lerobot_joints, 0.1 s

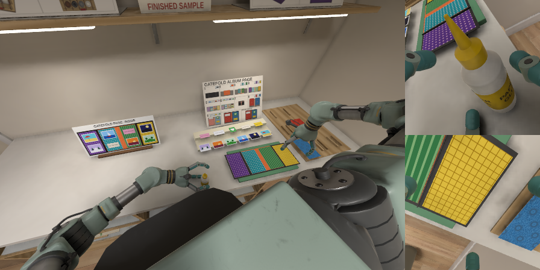R joints 42 97 -81 81 120 -61 102, 238 -690 91, 0 0 -100, -27 -96 0, 124, tips 0 -70 147, 60 35 146, -60 35 146. L joints 42 14 -82 84 121 -45 29, 334 -182 57, -28 -88 -38, -96 28 6, 88, tips 0 51 146, 44 -25 147, -47 -27 147. Torso joints 493. Base. Head -29 49. Camera 91 -41 686, 58 -31 -75, -48 -88 0
{"right_j1.pos": 41.6, "right_j2.pos": 97.0, "right_j3.pos": -80.8, "right_j4.pos": 81.2, "right_j5.pos": 119.9, "right_j6.pos": -61.4, "right_j7.pos": 102.4, "right_grip.pos": 87, "right_thumb_x.pos": 0.0, "right_thumb_y.pos": -70.1, "right_thumb_z.pos": 146.8, "right_index_x.pos": 60.5, "right_index_y.pos": 34.9, "right_index_z.pos": 146.5, "right_middle_x.pos": -60.3, "right_middle_y.pos": 35.0, "right_middle_z.pos": 146.3, "left_j1.pos": 42.1, "left_j2.pos": 14.0, "left_j3.pos": -81.5, "left_j4.pos": 83.7, "left_j5.pos": 121.2, "left_j6.pos": -44.6, "left_j7.pos": 29.3, "left_grip.pos": 62, "left_thumb_x.pos": 0.0, "left_thumb_y.pos": 50.9, "left_thumb_z.pos": 146.3, "left_index_x.pos": 43.7, "left_index_y.pos": -24.9, "left_index_z.pos": 146.7, "left_middle_x.pos": -46.9, "left_middle_y.pos": -27.0, "left_middle_z.pos": 146.5, "t1.pos": 492.8, "forward.pos": 0.0, "left.pos": 0.0, "turn_left.pos": 0.0, "pan.pos": -28.5, "tilt.pos": 48.7}

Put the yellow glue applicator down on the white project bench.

{"right_j1.pos": 41.6, "right_j2.pos": 97.0, "right_j3.pos": -80.7, "right_j4.pos": 81.2, "right_j5.pos": 119.9, "right_j6.pos": -61.4, "right_j7.pos": 102.4, "right_grip.pos": 88, "right_thumb_x.pos": 0.0, "right_thumb_y.pos": -70.1, "right_thumb_z.pos": 146.8, "right_index_x.pos": 60.6, "right_index_y.pos": 35.1, "right_index_z.pos": 146.4, "right_middle_x.pos": -60.7, "right_middle_y.pos": 35.1, "right_middle_z.pos": 146.2, "left_j1.pos": 42.2, "left_j2.pos": 14.2, "left_j3.pos": -81.4, "left_j4.pos": 83.8, "left_j5.pos": 121.6, "left_j6.pos": -45.0, "left_j7.pos": 29.4, "left_grip.pos": 68, "left_thumb_x.pos": 0.0, "left_thumb_y.pos": 51.1, "left_thumb_z.pos": 146.3, "left_index_x.pos": 44.0, "left_index_y.pos": -25.2, "left_index_z.pos": 146.7, "left_middle_x.pos": -60.4, "left_middle_y.pos": -32.9, "left_middle_z.pos": 144.3, "t1.pos": 492.6, "forward.pos": 0.0, "left.pos": 0.2, "turn_left.pos": 0.0, "pan.pos": -28.5, "tilt.pos": 48.7}
